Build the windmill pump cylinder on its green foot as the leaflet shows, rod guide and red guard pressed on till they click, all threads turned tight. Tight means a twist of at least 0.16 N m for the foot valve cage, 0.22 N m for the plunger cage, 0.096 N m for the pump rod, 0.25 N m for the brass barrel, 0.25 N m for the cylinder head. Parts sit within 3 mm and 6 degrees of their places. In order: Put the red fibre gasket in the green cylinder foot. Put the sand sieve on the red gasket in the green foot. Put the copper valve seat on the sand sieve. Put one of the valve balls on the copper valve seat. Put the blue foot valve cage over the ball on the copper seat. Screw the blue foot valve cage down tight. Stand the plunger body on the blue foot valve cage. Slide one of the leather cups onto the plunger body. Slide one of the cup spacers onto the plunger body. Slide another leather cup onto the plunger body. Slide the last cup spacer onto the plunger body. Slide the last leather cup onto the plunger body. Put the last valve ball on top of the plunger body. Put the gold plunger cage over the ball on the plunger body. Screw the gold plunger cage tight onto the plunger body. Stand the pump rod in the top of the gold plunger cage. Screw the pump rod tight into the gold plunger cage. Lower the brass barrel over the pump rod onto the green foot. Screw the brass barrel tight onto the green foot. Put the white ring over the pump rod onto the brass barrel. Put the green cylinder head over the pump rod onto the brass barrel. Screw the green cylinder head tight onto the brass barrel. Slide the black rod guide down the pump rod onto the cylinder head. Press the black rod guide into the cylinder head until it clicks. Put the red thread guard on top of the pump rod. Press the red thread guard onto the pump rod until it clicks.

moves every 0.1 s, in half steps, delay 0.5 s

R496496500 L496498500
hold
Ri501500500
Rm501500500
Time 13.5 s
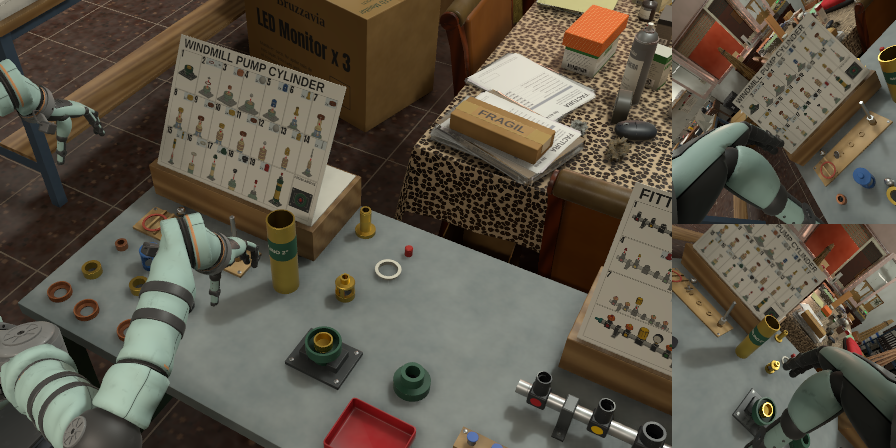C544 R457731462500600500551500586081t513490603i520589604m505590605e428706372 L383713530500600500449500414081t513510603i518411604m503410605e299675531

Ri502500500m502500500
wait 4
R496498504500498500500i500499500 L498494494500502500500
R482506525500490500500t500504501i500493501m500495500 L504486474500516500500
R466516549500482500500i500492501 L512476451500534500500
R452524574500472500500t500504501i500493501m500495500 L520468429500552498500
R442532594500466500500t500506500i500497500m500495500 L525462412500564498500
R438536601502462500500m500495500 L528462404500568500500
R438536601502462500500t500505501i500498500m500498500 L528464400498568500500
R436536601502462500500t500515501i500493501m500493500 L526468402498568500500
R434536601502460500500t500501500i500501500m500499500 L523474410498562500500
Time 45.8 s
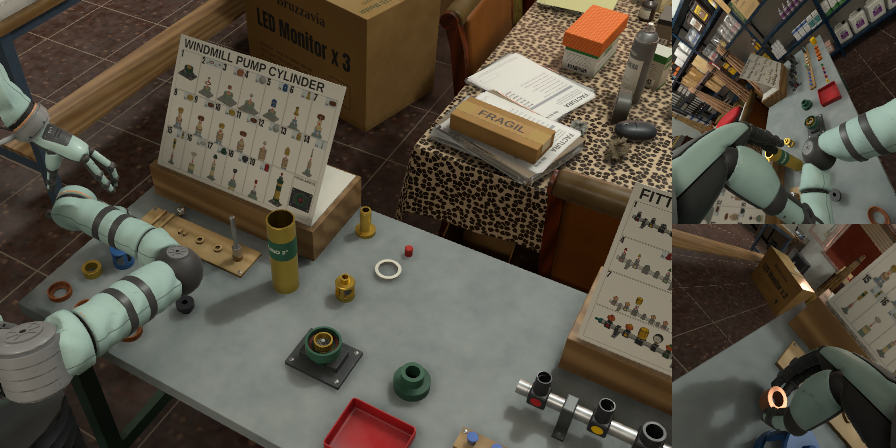C544 R380794552500600500547500588020t513522604i520554605m505555605e428750485 L396702488500600500400500502081t513510603i518411604m503410605e317682530

R602470428498494500500
R602476428498494498500
R602480428498494500500
R604482426498492500500
R604484426498492498500
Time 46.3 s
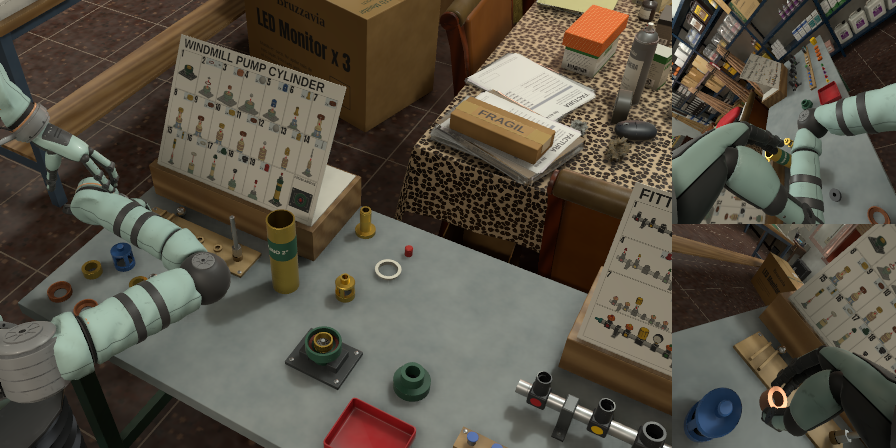C544 R397780540500600501542500591020t513522604i520554606m505555605e444741470 L396702488500600500400500502081t513510603i518411604m503410605e317682530

R602488428498494500500
R602490428498494500500
R602490428500494500500
R602492428500494500500
R602496428498492498500
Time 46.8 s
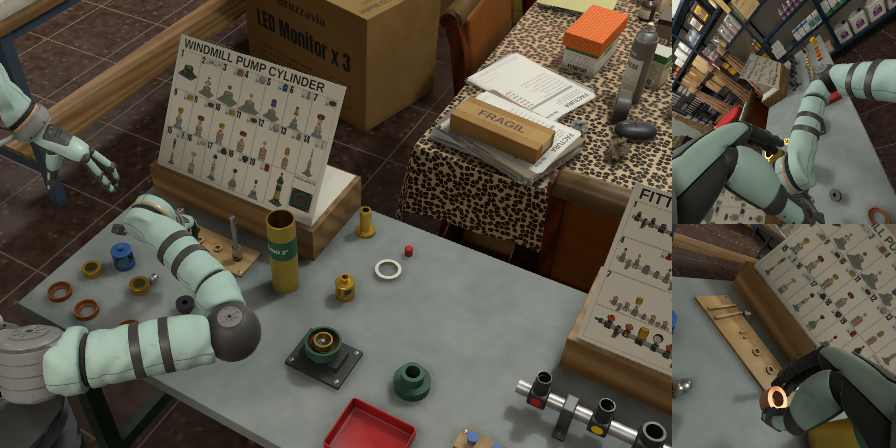C544 R426774520500600500536500593020t513522604i520554606m505555605e458736435 L396702488500600500400500502081t513510603i518411604m503410605e317682530

R602498428498492498500
R602498430500494500500
R602502428500494498500
R596506431498494498500
R587512439498494498500
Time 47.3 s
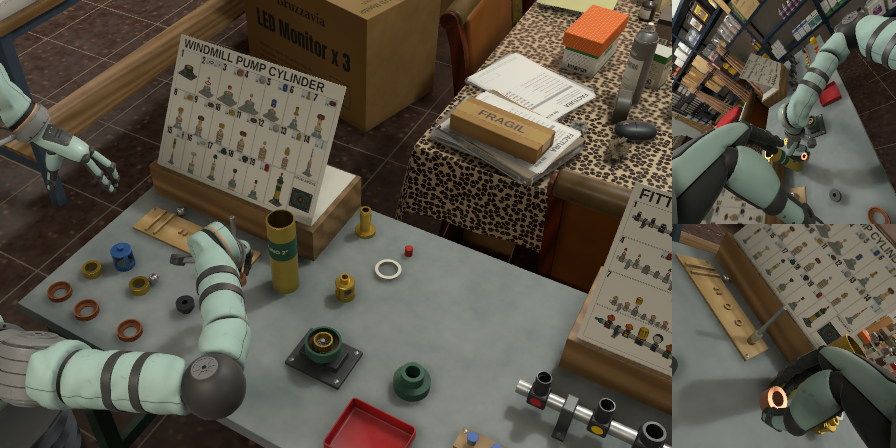C544 R455772500499600500530500595020t513522604i520554606m505555605e455723403 L396702487500600500400500502081t513510603i518411604m503410605e316682530

R562514455498494498500
R530510476
R507510491
R498516496
R496514498
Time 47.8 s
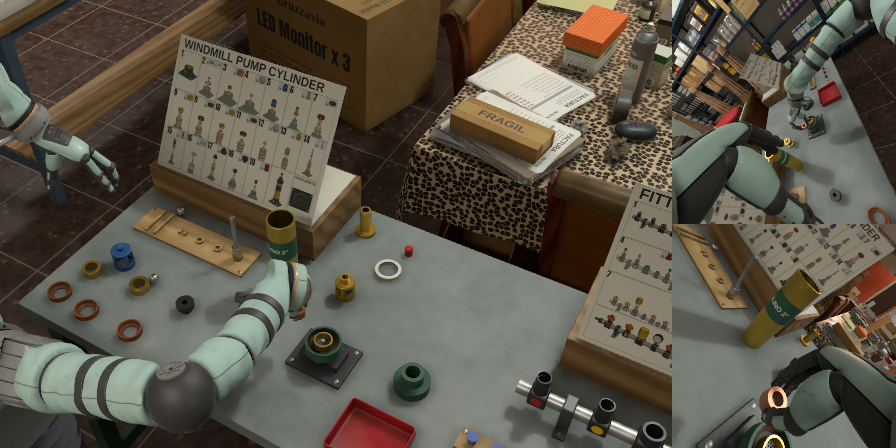C544 R484774480500600500524500597020t513522604i520554606m505555605e448712393 L396702488500600500400500502081t513510603i518411604m503410605e316682530

R496506500
hold
R496496500502500500500
R496494500
hold
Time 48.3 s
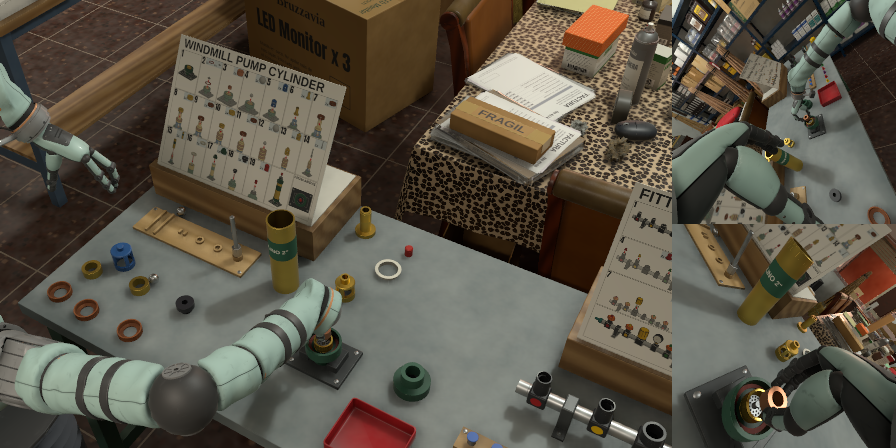C544 R493779473500600499522501598020t513522604i520554606m505555605e448714394 L396702488500600500400500502081t513510603i518411604m503410605e316682530

R496496500
R496500500
R496504502
R496508500500498500500
R496510500
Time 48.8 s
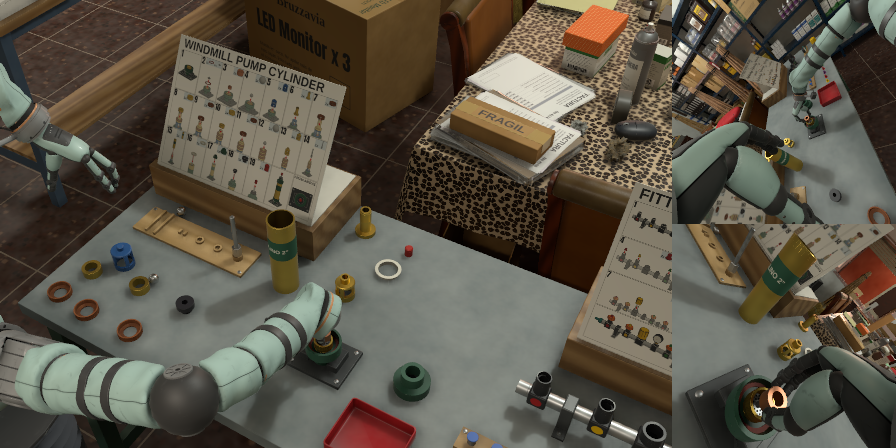C544 R493780473500600500522500598020t513522604i520554606m505555605e449714394 L396702488500600500400500502081t513510603i518411604m503410605e316682530

R496508500
R498504498t502508498i499494498m500498500
hold
hold
hold
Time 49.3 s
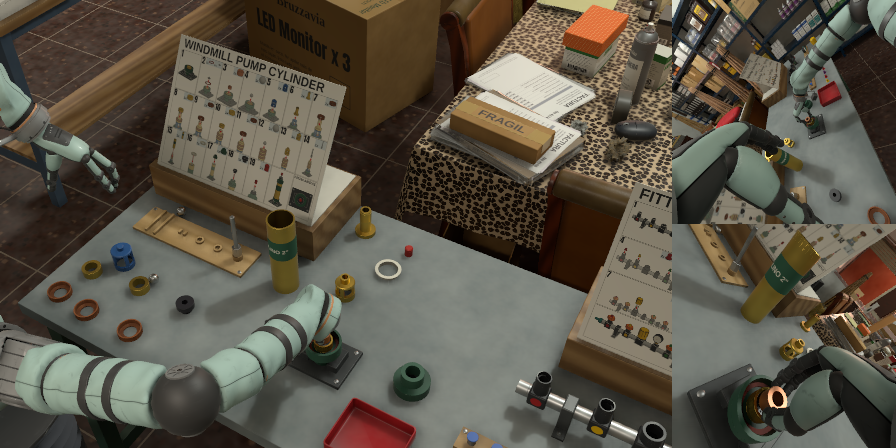C544 R493782474500600500521500598020t513522604i520554606m505555605e449715394 L396702488500600500400500502081t513510603i518411604m503410605e316682530

hold
R496496500
hold
R496494500
hold
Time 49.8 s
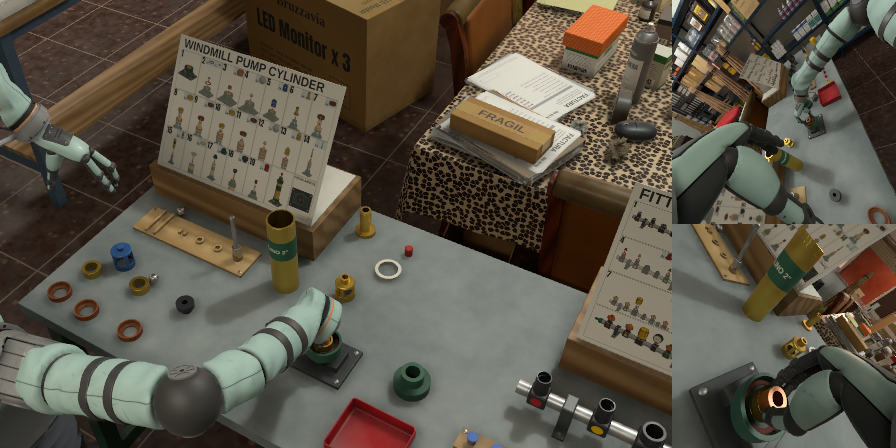C544 R493783474500600500521500598020t513522604i520554605m505555605e449716394 L396702488500600500400500502081t513510603i518411604m503410605e316682530

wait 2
Rt500504499i499497499m500499499 L507492519
Rt501500500i500499500m500499500 L519488538
R496496500t500499500i500501500m500501500 L528490552
R496494500t500499500i500502500m500502500 L530492557
R496484498t500498500i500502500m500503500 L523498544
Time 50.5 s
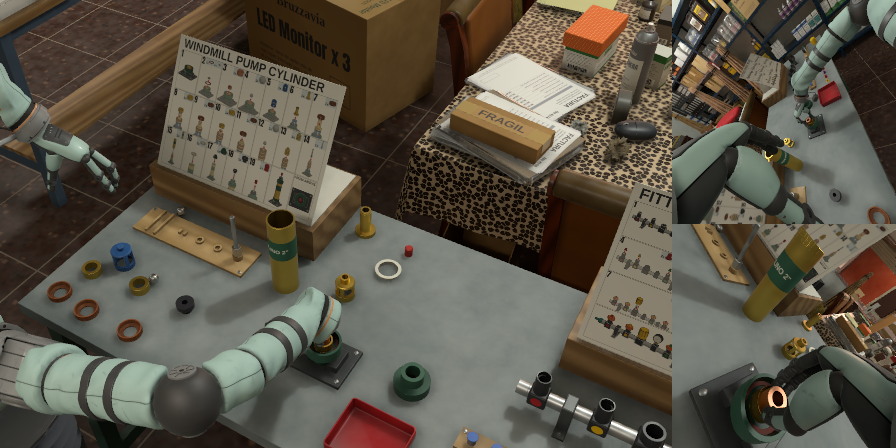C544 R493783474500600500521500598020t513522604i520554605m505555605e449716394 L396702488500600500400500502081t513510603i518411604m503410605e316682530

R496474498t500497500i500503500m500503500 L514504529500500498500
R490474497500498500500t500495500i500507500m500506500 L505504514
R480478496500496498500 L500504506
R459474507500490496500
R438468523498484496500
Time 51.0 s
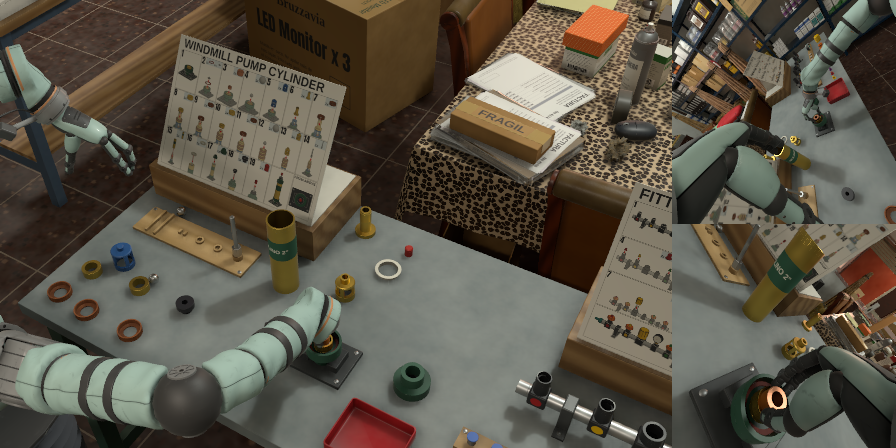C544 R493783474500600500521500598023t513520604i520556606m505556605e449716394 L403700498499600500400499502081t513510603i518411604m503410605e319685531

R418468548498478494500
R406472569499474492500 L496498500
R405480581501472492500
R407486587501472492500
R409490589501474492500e541566565
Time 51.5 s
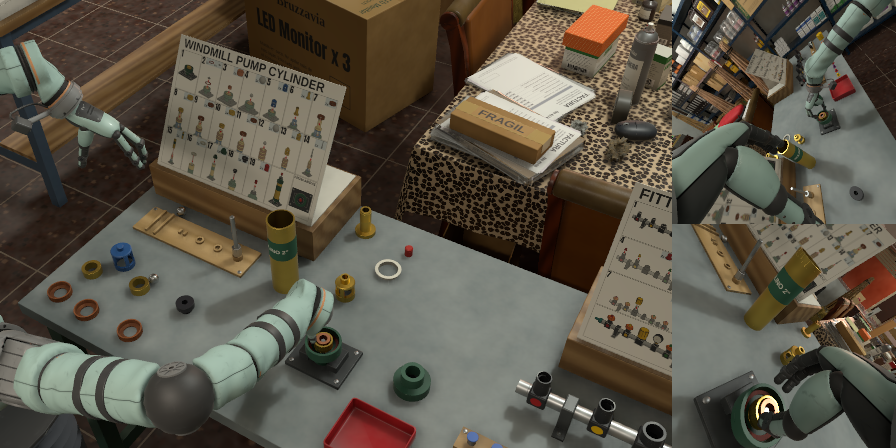C544 R488777474502600500517500599035t513516604i520563606m505563605e447711393 L405702503500600500400500502081t513510603i518411604m503410605e320687532

R410492591503474492500
R412494593503472492500
R414496594505472492500
R416500594505472492500
R416502594505472492500
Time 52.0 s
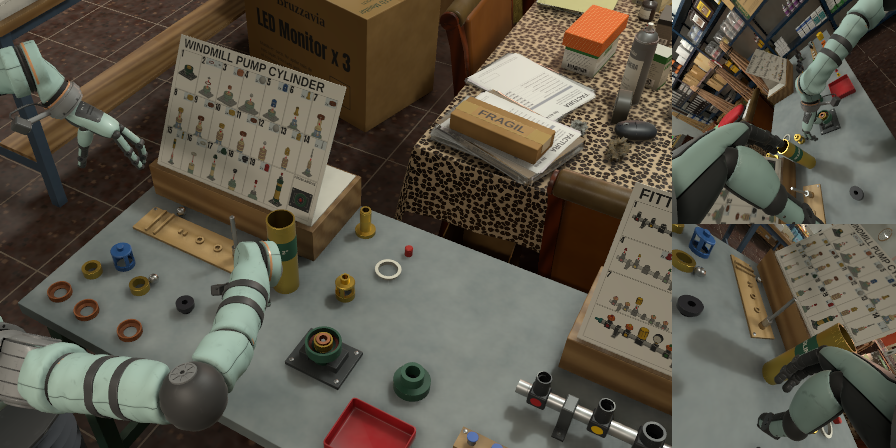C544 R464771493509600500493501600036t513515604i520563606m505563605e452719399 L405702503500600500400500502081t513510603i518411604m503410605e321687532

R418504596505472490500
R422506598505472490500
R426510598507474493500
R428512599507474493500
R432516601507472493500
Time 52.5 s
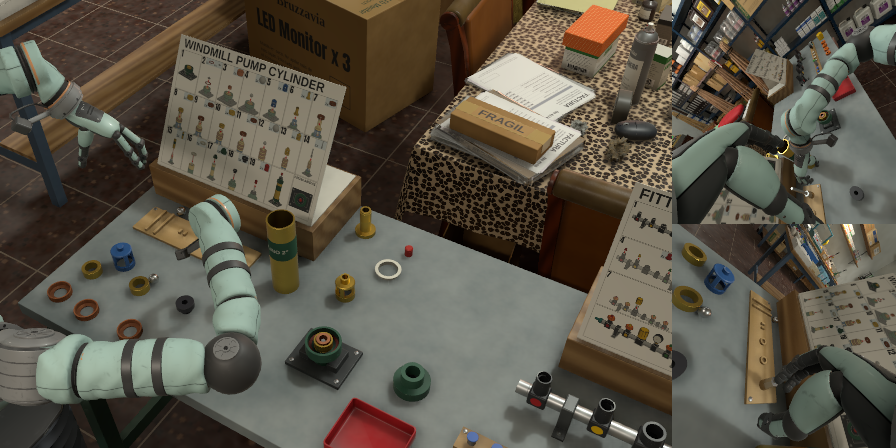C544 R441771520516599505467500594036t513515604i520563606m505563605e459735426 L405702503500600500400500502081t513510603i518411604m503410605e321687532

R436520603508472495500
R446528602508474495500
R458534597509476493500
R482534573508480495500
R500530544506488496500
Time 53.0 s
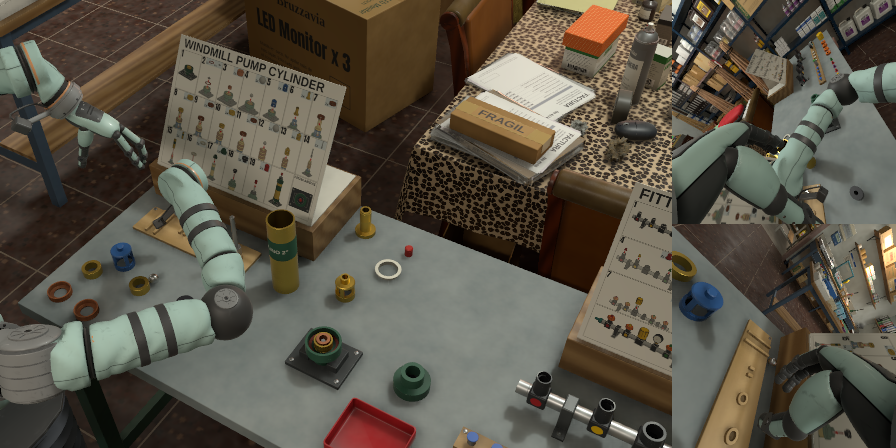C544 R420774549522597514444501583036t513515604i520563606m505563605e451744458 L405702503500600500400500502081t513510603i518411604m503410605e321687532

R507522517504494498500
R506512502
R504504498
hold
hold
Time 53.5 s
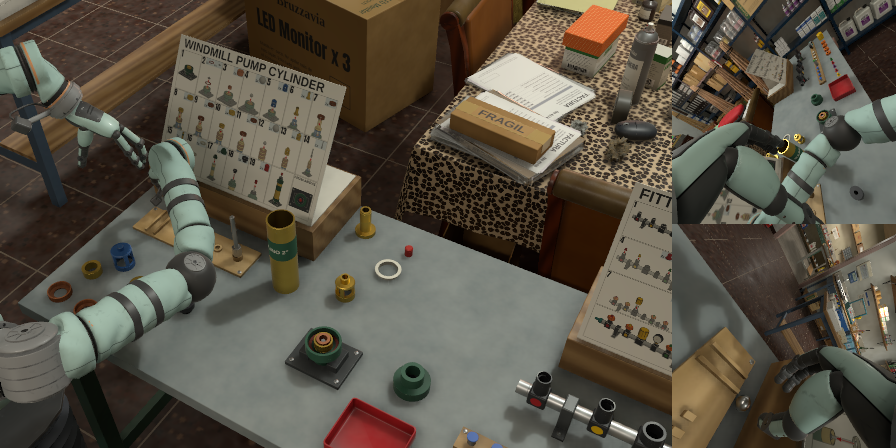C544 R408782576522595524425501567036t513515604i520563606m505563605e433749481 L405702503500600500400500502081t513510603i518411604m503410605e321687532

R498498498
hold
hold
R500498496
hold
